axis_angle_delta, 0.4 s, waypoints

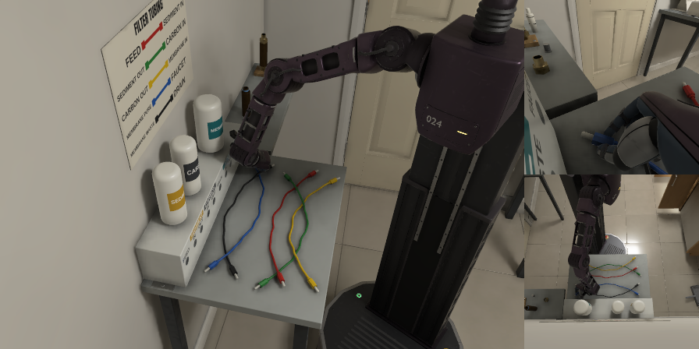R 113 -570 840, -12 -54 -83, -91 40 -13, 2, tips 12 29 104, 14 50 104, 5 37 55, -8 33 49, -18 34 44. Base. Camera 984 239 1851, -56 -49 -67, -66 75 0

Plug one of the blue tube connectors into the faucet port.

position: -2.7 0.6 1.6; rotation: 0.06 -0.09 0.99 3.4; gripper: 0.0; thumb: 0.1 1.1 -0.3; index: 0.0 -1.0 -0.3; middle: 0.0 0.1 -0.2; ring: 0.0 0.1 -0.1; little: 0.0 0.1 -0.1
base: 0.0 0.0 0.0
